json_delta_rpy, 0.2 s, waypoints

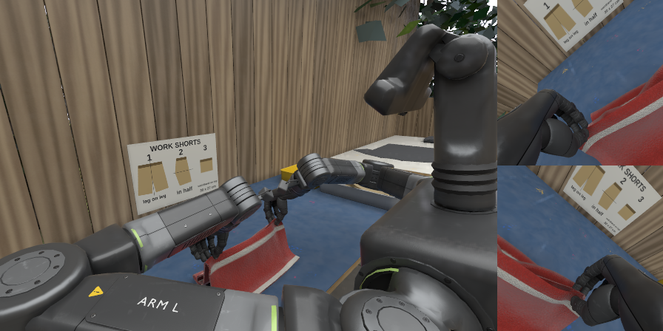R 478 -125 119, 8 0 -100, 100 0 8, 6, tips 16 40 122, 21 61 126, 4 60 126, -13 53 121, -28 55 109. L 473 112 120, 8 0 -100, -100 0 -8, 0, tips 17 -43 122, 20 -58 126, 4 -56 125, -13 -50 122, -28 -52 109. Base. Camera 15 406 491, 71 -65 -26, -68 -73 -3

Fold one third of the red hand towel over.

{"right": {"position": {"x": 8.5, "y": 0.5, "z": 20.0}, "rotation": {"roll": 0.0, "pitch": -1.1, "yaw": 0.0}, "grip": 0.00, "thumb": {"thumb_x": 0.9, "thumb_y": 18.0, "thumb_z": -7.7}, "index": {"index_x": -1.1, "index_y": -15.2, "index_z": -5.3}, "middle": {"middle_x": -0.3, "middle_y": -7.9, "middle_z": -3.1}, "ring": {"ring_x": 0.0, "ring_y": -0.1, "ring_z": 0.0}, "little": {"little_x": 0.1, "little_y": 0.0, "little_z": 0.0}}, "left": {"position": {"x": 9.1, "y": 0.0, "z": 20.7}, "rotation": {"roll": 0.0, "pitch": -1.3, "yaw": 0.0}, "thumb": {"thumb_x": 1.2, "thumb_y": -17.5, "thumb_z": -8.3}, "index": {"index_x": -0.5, "index_y": 15.7, "index_z": -6.1}, "middle": {"middle_x": 0.0, "middle_y": 6.7, "middle_z": -3.2}, "ring": {"ring_x": 0.0, "ring_y": -0.7, "ring_z": -0.1}, "little": {"little_x": 0.1, "little_y": -0.4, "little_z": 0.0}}, "base": {"forward": 0.1, "left": 0.0, "turn_left": 0.0}}
